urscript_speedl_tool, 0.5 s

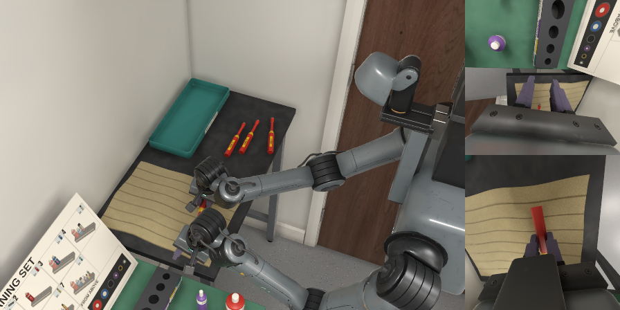R -79 1398 1063, -10 97 23, 93 18 -33, 19. L -123 1318 815, -34 93 15, -85 -37 37, 33. Base. Camera 2292, 0 74 67, 100 0 0

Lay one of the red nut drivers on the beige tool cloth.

speedl(in_tool([-0.020, 0.012, 0.065, -0.34, -0.01, 0.06]), a=5) # right
rq_move(255) # right
speedl(in_tool([0.000, 0.000, 0.000, 0.00, 0.00, 0.00]), a=5) # left
rq_move(166) # left
set_base([0.000, 0.000, 0.000])
